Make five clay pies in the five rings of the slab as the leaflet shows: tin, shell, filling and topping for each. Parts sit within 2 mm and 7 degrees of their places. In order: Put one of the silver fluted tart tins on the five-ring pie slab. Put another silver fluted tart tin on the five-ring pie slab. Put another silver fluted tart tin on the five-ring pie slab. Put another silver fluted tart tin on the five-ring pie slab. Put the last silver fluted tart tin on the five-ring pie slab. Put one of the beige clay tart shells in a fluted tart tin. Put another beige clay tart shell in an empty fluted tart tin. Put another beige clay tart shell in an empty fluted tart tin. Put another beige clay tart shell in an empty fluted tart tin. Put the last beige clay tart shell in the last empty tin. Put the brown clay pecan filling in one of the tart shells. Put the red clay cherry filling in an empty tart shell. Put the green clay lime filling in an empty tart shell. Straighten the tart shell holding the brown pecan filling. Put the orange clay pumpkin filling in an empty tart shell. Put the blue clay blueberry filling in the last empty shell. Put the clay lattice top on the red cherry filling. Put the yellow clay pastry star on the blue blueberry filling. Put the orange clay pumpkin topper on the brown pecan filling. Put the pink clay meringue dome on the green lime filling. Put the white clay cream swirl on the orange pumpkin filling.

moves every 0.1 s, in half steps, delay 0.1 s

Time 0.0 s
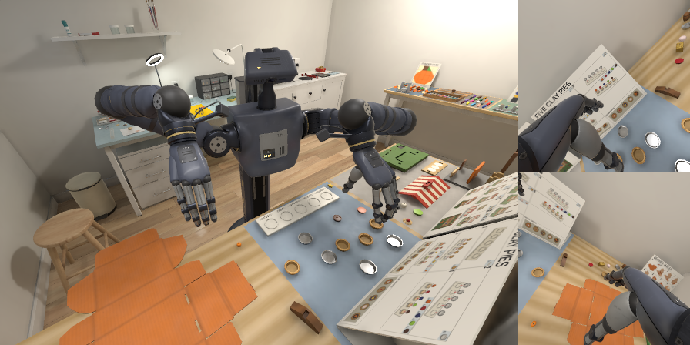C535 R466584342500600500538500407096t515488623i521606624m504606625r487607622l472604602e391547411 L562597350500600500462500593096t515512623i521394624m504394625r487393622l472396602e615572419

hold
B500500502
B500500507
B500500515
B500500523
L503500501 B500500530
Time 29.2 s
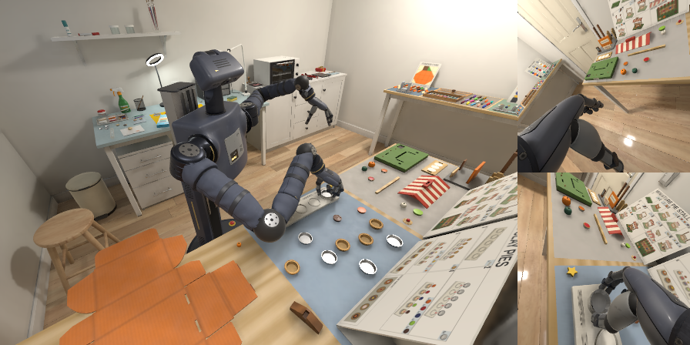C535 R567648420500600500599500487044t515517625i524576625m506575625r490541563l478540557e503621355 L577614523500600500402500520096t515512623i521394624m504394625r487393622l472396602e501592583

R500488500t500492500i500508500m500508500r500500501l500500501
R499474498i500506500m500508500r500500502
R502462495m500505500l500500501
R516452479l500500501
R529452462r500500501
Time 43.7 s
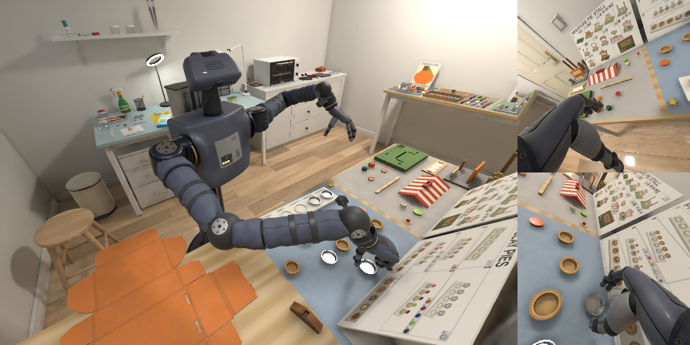C535 R577646340500600500600500507060t515509625i524584626m506584625r490540566l479539560e474611342 L591614481500600500412500548096t515512623i521394624m504394625r487393622l472396602e536593561

hold
R500500500
hold
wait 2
R499516503t500508500i500492500m500491500
R499530504t501502500i499500500m500499500
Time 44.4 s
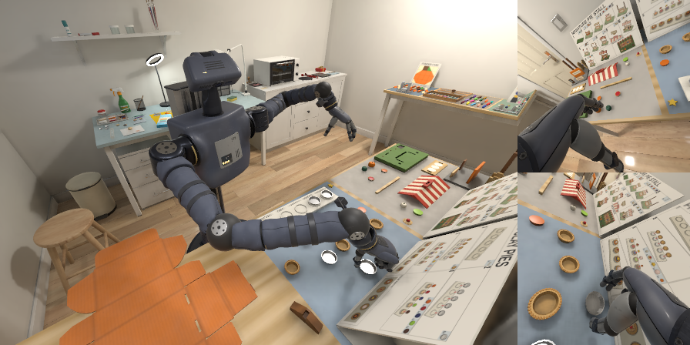C535 R576647340500600500600500507060t515509625i524584626m506584625r490540566l479539560e474611342 L591614481500600500412500548096t515512623i521394624m504394625r487393622l472396602e536593561

R501530502t500502500i499499500m500499500r500500499l500501499
R500518500t500504500i500494500m500495500r499500500l500501500
Rt500504500i500496500m500495500
Rt500504500i500495500m500495500r500500501l500500501
Rt500504500i500497500m500497500
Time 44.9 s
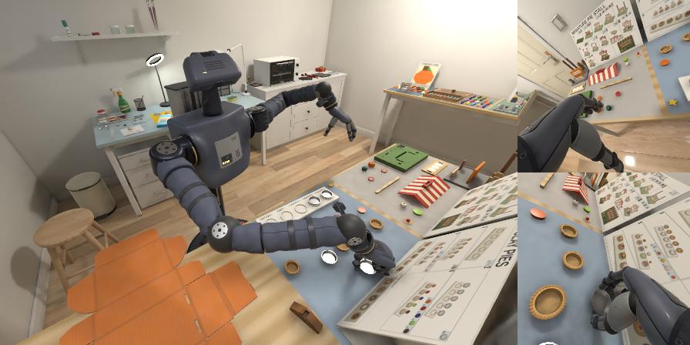C535 R576652341500600500600500508046t515515625i524577626m506577626r490540566l479540559e474614342 L591614481500600500412500548096t515512623i521394624m504394625r487393622l472396602e536593561

Rt500502499i500497499m500498499r500500499l500500499
Ri500497499r500500498l500500498
Rt500502500m500498500
Rr500500498
Rl501500499
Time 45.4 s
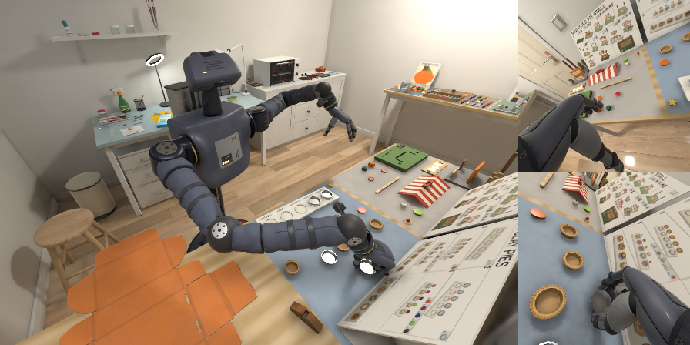C535 R576652341500600500600500508042t515517624i524574625m506574625r490540565l478539558e474614342 L591614481500600500412500548096t515512623i521394624m504394625r487393622l472396602e536593561

R500494500
R500488500
R500472500500502500500
R496458501500506500500
R484444508500512500500
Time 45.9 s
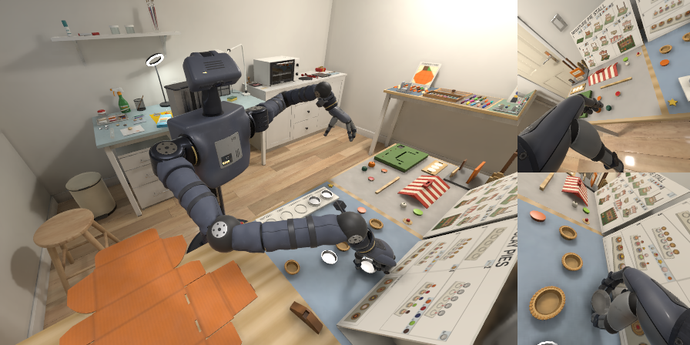C535 R576650341500600500600500507042t515517625i524574625m506574626r490540563l479539557e474613342 L591614481500600500412500548096t515512623i521394624m504394625r487393622l472396602e536593561

R466438519501518502500
R442446534500524500500
R422464548500526500500e442500459
R409484555501528502500e439506463
R407496555503528501500e447510471
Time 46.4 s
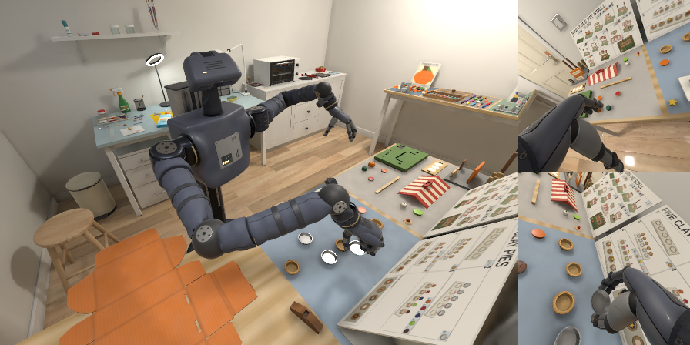C535 R565636348501600499599499489042t515517625i524574625m506574626r490540563l479539557e465610335 L591614481500600500412500548096t515512623i521394624m504394625r487393622l472396602e536593561

R407502555503528501500
R408502557501528502500
R406502558501528502500
R406500558501528504500
R405500556501528504500
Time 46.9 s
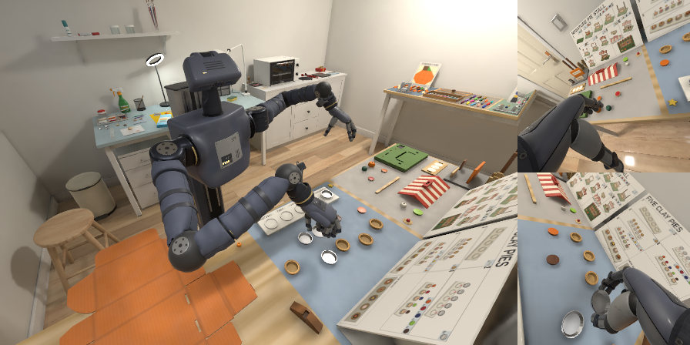C535 R541635363502600500593498464042t515517625i524574625m506574626r490540563l479539557e453613329 L591614481500600500412500548096t515512623i521394624m504394625r487393622l472396602e536593561

R407502555501528502500e498500501
R407506555501528502500e502476495
R409508555499526504500e512454493
R420522549499524504500e518454498
R436536540501522502500e521466505
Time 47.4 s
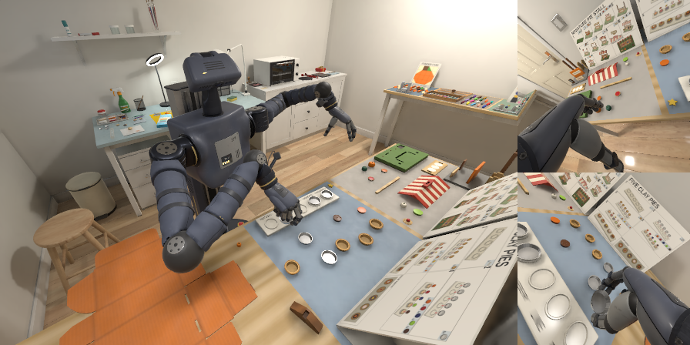C535 R516636378501600500581499441042t515517625i524574625m506574626r490540563l479539557e452610328 L591614481500600500412500548096t515512623i521394624m504394625r487393622l472396602e536593561

R460546525501518502500e516478503
R483546511501510504500e510486505
R495534504501504504500e504490501
R498520501e503486501
R500510500e503482501
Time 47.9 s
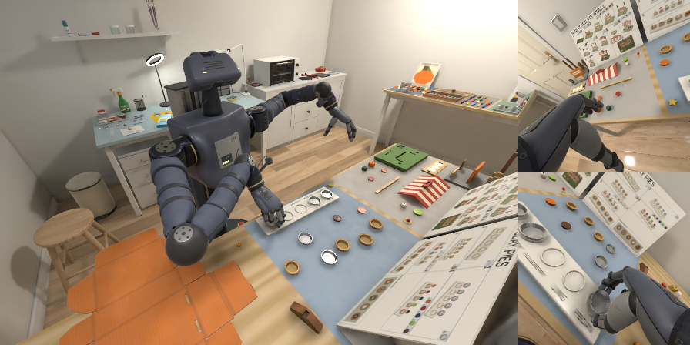C535 R507646384500600500572500431042t515517625i524574625m506574626r490540563l479539557e455605328 L591614481500600500412500548096t515512623i521394624m504394625r487393622l472396602e536593561

R500504500500500500500e503484501
hold
R500500500
hold
hold
R500504500t500501500e499494498
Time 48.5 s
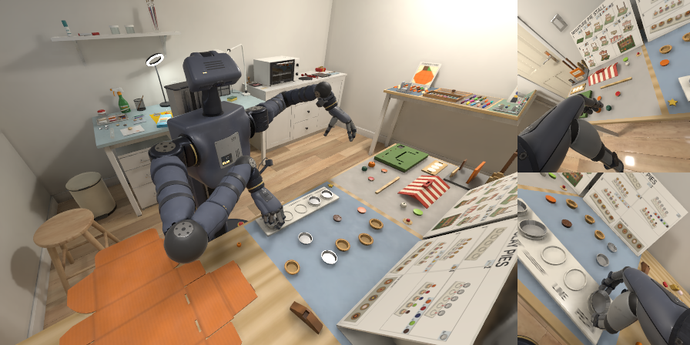C535 R507648384500600500572500431042t515517625i524574625m506574626r490540563l479539557e455602328 L591614481500600500412500548096t515512623i521394624m504394625r487393622l472396602e536593561

R500508500t500499500i500499500m500499500e503486501
Rt500498500i500502500m500502500e503490501
Rt500497500i500504500m500503500
R501494502t500496500i500505500m500505500
R500486500t500493500i500508500m500509500r500500501l500500501e502478499
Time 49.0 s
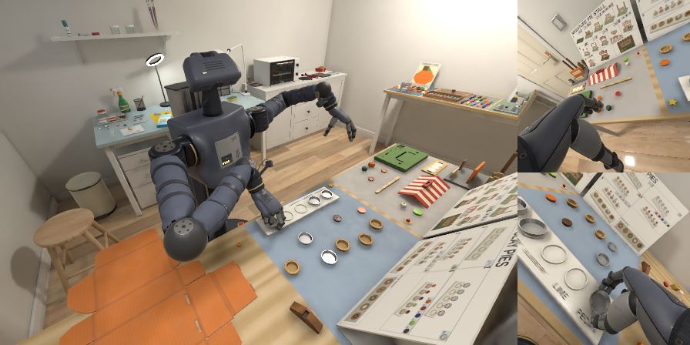C535 R507649384500600500572500431045t515515625i524576625m506576626r490540563l479539557e455600328 L591614481500600500412500548096t515512623i521394624m504394625r487393622l472396602e536593561

R502472499t500495500r500500502e501450497 Le500500500
R505460496500496500500l500500502e495438498
R525454480500492500500e480446492
R546456462500488500500r500500501 Le500498500
R567470445500486500500
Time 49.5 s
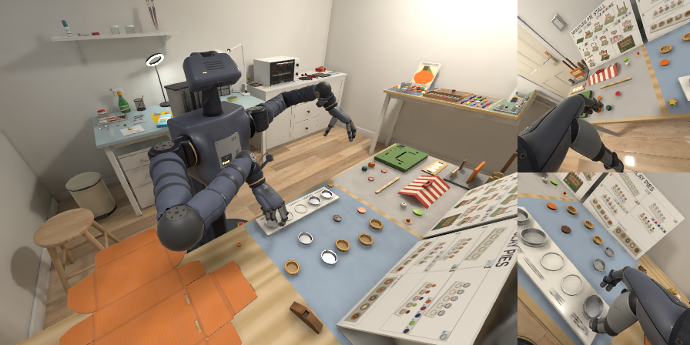C535 R509641383500600500574500433060t515509625i524583625m506584626r490540565l479539559e454589327 L591614481500600500412500548096t515512623i521394624m504394625r487393622l472396602e536594560

R581486436500484500500e474512488
R590496431500482500500
R591500428500482500500
R589502429499482498500
R586504432499482498500
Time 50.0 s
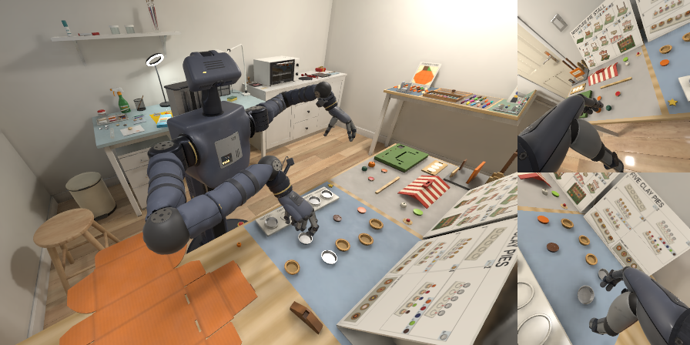C535 R530637366499600500583501445060t515509625i524583625m506584626r490540566l479539559e449589325 L591614481500600500412500548096t515512623i521394624m504394625r487393622l472396602e536593561

R578516439499484498500e515510505
R566528448499486498500
R546538464499488498500
R527542480501492497500
R510536492499494498500
